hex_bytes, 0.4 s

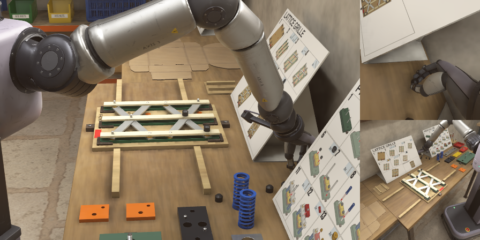R 266 614 1146, 0 100 0, 82 1 57, 11, tips 13 26 104, 20 49 105, 6 49 105, -8 34 52. Base. Camera 628, 0 40 92, 100 -1 0

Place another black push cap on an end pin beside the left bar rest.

80F7E26D4800800800FFF7F780E8047F87F77F48017F17FC8008047F2800800800
